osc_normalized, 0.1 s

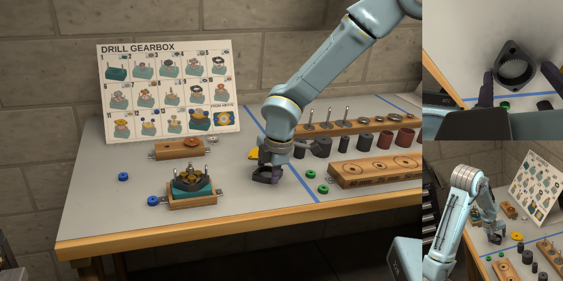R 460 -188 21, 0 0 -100, 45 -89 0, 70. Base. Camera 505 486 506, 15 -85 -50, -98 -18 1

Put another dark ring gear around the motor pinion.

[0.001, -0.003, -0.008, 0.000, 0.000, 0.000, -0.95, 0.000, 0.000, 0.000]
